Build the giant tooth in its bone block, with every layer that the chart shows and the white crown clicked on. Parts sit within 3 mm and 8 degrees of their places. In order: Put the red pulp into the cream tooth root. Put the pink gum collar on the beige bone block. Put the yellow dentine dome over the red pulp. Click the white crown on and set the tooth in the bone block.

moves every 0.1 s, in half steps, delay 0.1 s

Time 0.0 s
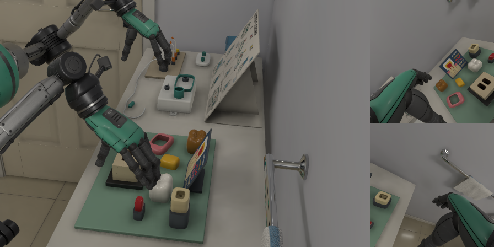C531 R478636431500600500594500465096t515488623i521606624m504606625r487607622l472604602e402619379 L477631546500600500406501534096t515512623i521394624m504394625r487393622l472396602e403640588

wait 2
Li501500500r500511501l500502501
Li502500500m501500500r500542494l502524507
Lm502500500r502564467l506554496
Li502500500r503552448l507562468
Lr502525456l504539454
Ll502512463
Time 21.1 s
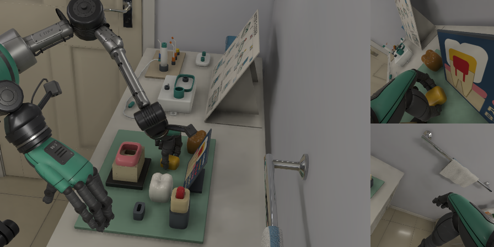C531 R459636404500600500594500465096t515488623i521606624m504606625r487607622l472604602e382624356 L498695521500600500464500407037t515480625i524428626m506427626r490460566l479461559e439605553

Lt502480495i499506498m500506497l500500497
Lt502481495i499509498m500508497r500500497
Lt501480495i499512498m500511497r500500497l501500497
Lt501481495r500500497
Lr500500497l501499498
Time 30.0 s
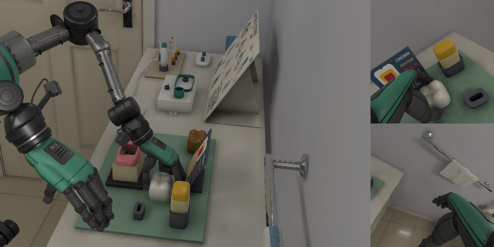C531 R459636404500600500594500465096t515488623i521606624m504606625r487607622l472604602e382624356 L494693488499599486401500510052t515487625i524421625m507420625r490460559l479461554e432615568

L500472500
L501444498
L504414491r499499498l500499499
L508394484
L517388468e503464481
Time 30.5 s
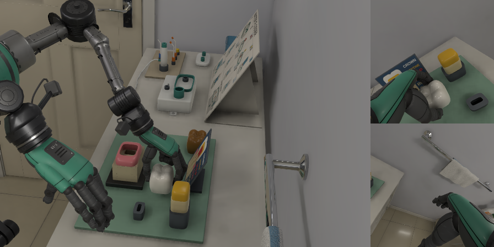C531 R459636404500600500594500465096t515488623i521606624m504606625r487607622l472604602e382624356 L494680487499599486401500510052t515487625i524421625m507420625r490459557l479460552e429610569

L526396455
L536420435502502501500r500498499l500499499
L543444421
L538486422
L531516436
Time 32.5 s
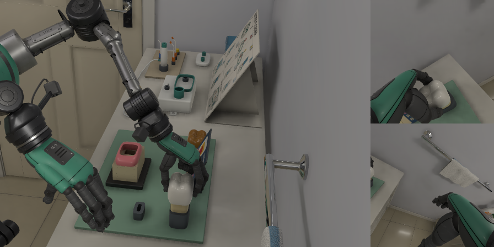C531 R459636404500600500594500465096t515488623i521606624m504606625r487607622l472604602e382624356 L506676466498599486401500511051t515486625i523421625m507421625r490457556l478458551e441603547

L500516500
L500516500
L499522502
L500528500
L500534500
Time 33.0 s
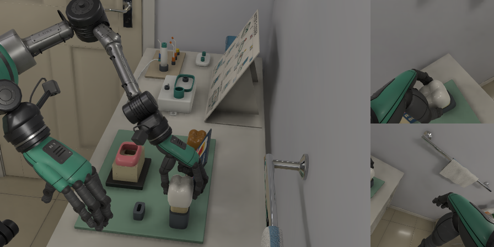C531 R458636404501600500594499465096t515488623i521606624m504606625r487607622l472604602e382624356 L506677466500599486401501511051t515486624i523421625m507421625r490457556l478458551e442604547

L499538502
L499540502
hold
L500538500
L500528500
L500518500
L500506500
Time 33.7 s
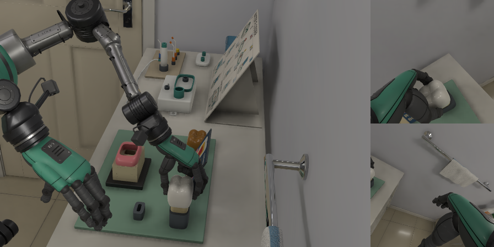C531 R459636404501600500594499465096t515488623i521606624m504606625r487607622l472604602e382624356 L506677466499599486401501511050t515486624i523421625m507421625r490457556l478458551e442604546

L500496500
L500492500
L500490500
hold
hold
L506490499502500508500t506446477i498529492m498528489
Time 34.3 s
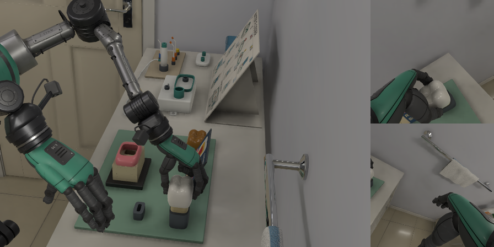C531 R459636403500600500594500465096t515488623i521606624m504606625r487607622l472604602e382624356 L506677466498599486401500511051t515487624i523421625m507421625r490457556l478458551e442604547

L516490498503500524500t505448479i498528493m498527490
L513488499502500518500t505448480i498527493m498526491
L497488501498500492500t505449481i498525494m499524492
L482488502497500472500i498524495m499523493
L473490504495502465500t505450482
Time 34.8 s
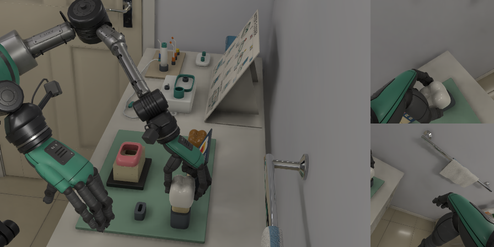C531 R460636403500600500594500465096t515488623i521606624m504606625r487607622l472604602e382624356 L506677466500599487401501511051t516487625i524421625m507421625r490457556l478458551e441602546

Li497526494m499525492
L497490501500500507500t504454484m499528490
L514490500504498529500
L523490498506500538500
L514490497m499526491
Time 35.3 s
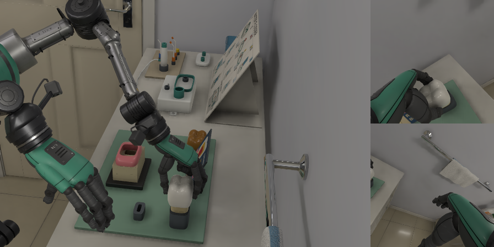C531 R459636403500600500594500465096t515488623i521606624m504606625r487607622l472604602e382624356 L506676466495599487401496511051t516488625i524422626m507422626r490457556l478458551e442602544

L496490502497500493500i498522495m499522493
L481490507496500471500
L474492507496500463500
L481492504497500479500
L499490502500500507500t503454484i497527493m498526490
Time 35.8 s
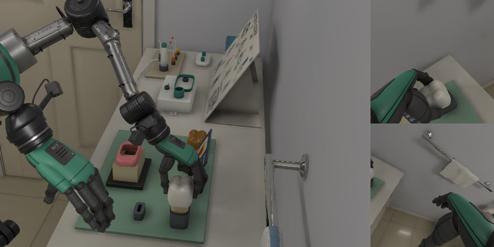C531 R460636403500600500594500465096t515488623i521606624m504606625r487607622l472604602e382624356 L505676466508599486401510512051t516485624i524419626m507419627r490457556l478458551e440600547

L514490500504500529500
L523490498506500538500
L514490500502500523500
L498490503497500493500t504451483i498523495m500522493
L481490507496498471500
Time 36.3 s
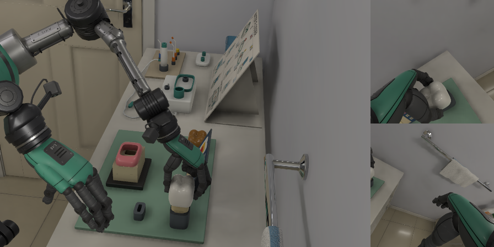C531 R459636403500600500594500465096t515488623i521606624m504606625r487607622l472604602e382624356 L507676466493599487401494512051t515488625i523423625m506423625r490457556l478458551e441600543

L474492507496498463500
L481492504497500479500
L499490502502502508500t503455484i497527493m498527490
L514490500504500529500
L521490497504500537500
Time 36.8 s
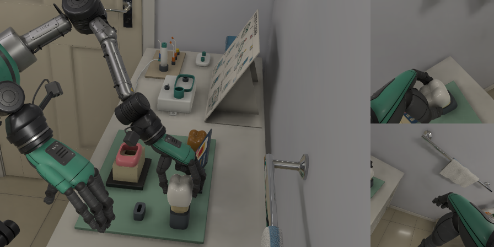C531 R459636403500600500594500465096t515488623i521606624m504606625r487607622l472604602e382624356 L506676466498599487401500512051t516486624i523421626m507420626r490457556l478458551e440598544

hold
L498490503499500494500t504451483i498524494m499523492
L482488505497500472500i498522495m499521493
L474490507496500463500
hold
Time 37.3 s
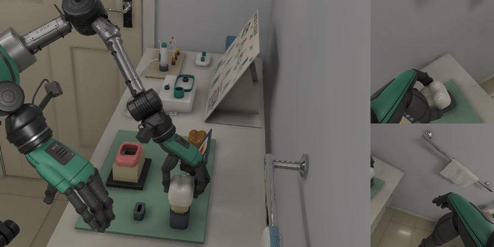C531 R460636403500600500594500465096t515488623i521606624m504606625r487607622l472604602e382624356 L505675466506599486401507512051t515486624i523420626m507420626r490457556l478458551e439596544

L501490503500500507500t503454484i498527494m499526491
L514490500504500529500
L523490498506498538500
L514490500502500523500
L497490505497500493500t504451483i498524494m499523492
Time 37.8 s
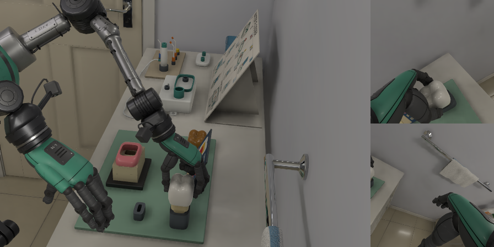C531 R459636403500600500594500465096t515488623i521606624m504606625r487607622l472604602e382624356 L507675466490599488401491511051t515489625i523423625m507423625r490457556l478458551e441597540

L481490507496500471500
L474492507496500463500
L482492505
L501490503502500508500
L514490500504500529500t503455484i498528493m499527490
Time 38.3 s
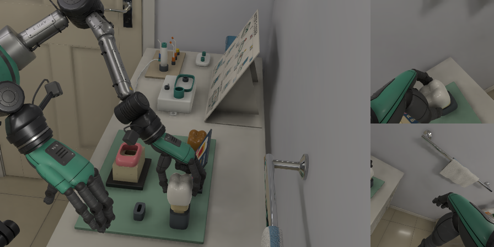C531 R460636403500600500594500465096t515488623i521606624m504606625r487607622l472604602e382624356 L505675466505599486401506512051t515486624i523420626m507420626r490457556l478458551e438593542

L523490498506500538500
hold
L498490503499500494500t504452483i498524494m499523492
L481490507496500471500
L474490507497500462500
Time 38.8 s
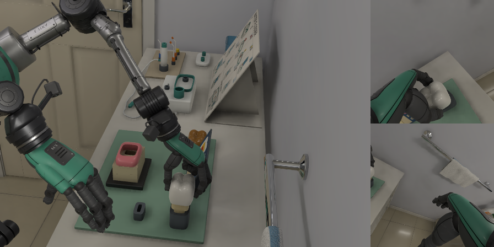C531 R460636403500600500594500465096t515488623i521606624m504606625r487607622l472604602e382624356 L506675466499599487401500511051t515488625i523422625m507422625r490457556l478458551e438592540

L481492504498500477500
L501490503500500507500
L514490500503500528500t503455485i498527494m499527491
L523490498504500537500
Lt504453484m499525491
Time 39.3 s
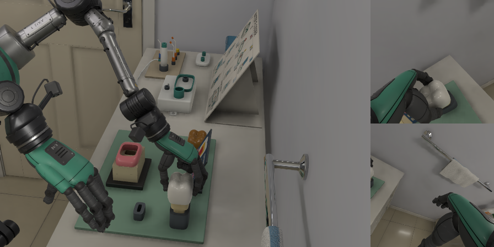C531 R459636403500600500594500465096t515488623i521606624m504606625r487607622l472604602e382624356 L507674466493599487401494511051t515488624i524422625m507422626r490457556l478458551e439592538

L496490502499500494500
L481490507497500472500i498522494m499522492
L474492507496500463500t504450482
L481492504
L501490503500500507500t504452483i497525494
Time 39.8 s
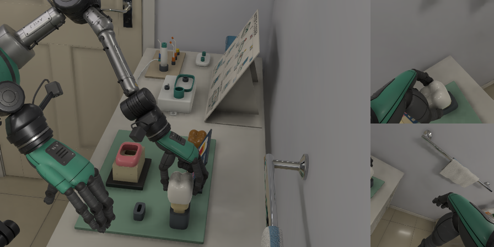C531 R459636403500600500594500465096t515488623i521606624m504606625r487607622l472604602e382624356 L505674466508599486401510511051t515486624i524421625m507421626r490457556l478458551e435587538

L517490499504500529500t504454484m499526491
L524490497506500538500
hold
L496492502499500494500
L485490504497500479500
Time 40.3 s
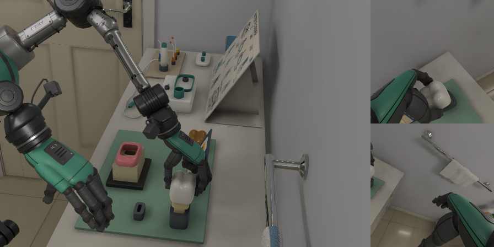C531 R460636404500600500594500465096t515488623i521606624m504606625r487607622l472604602e382624356 L507674466492599488401494511051t515487624i523422625m508421626r490457556l478458551e437590536

L486490503497502486500
hold
hold
L499494502501500503500
L507492500503500514500
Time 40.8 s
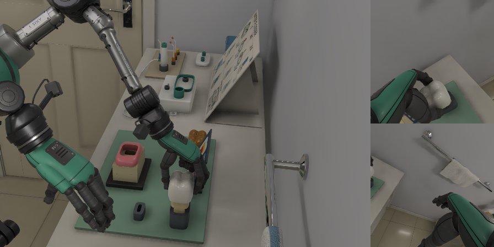C531 R460636404500600500594500465096t515488623i521606624m504606625r487607622l472604602e382624356 L506673466498599486401500512051t515487624i523422625m508421626r490457556l478458551e436588537

L513492499503500524500
L504490501500500507500
L488490504498500482500
L475490505497500464500
L475492505496500466500
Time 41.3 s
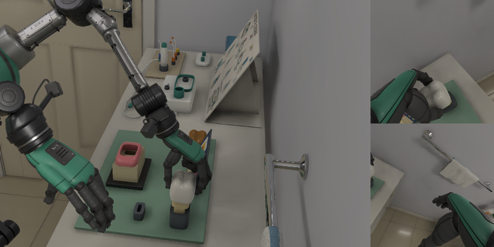C531 R460637403500600500594500465096t515488623i521606624m504606625r487607622l472604602e382624356 L506673466498599487401500511051t515487624i523422625m508422626r490457556l478458551e435587537

L492492502498500492500
L512494501503500521500
L523496498504502537500
L519496496503502536500
L504494498501500510500
